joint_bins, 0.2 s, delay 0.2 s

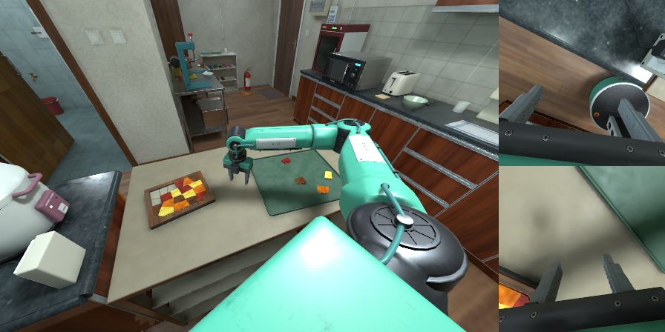R joints 75 60 -84 109 -100 86 105, 542 -319 897, 1 -1 -100, -82 -57 0, 59. L joints 102 78 -92 109 96 -98 31, 498 464 1057, 0 0 -100, 0 -100 0, 110. Torso joints 631. Base. Head -38 42. Camera 121 -51 1429, 59 -45 -67, -61 -79 0

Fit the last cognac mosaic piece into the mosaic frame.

124 150 129 132 131 124 88 136 128 128 128 128 128 128 128 255 128 128 128 128 128 128
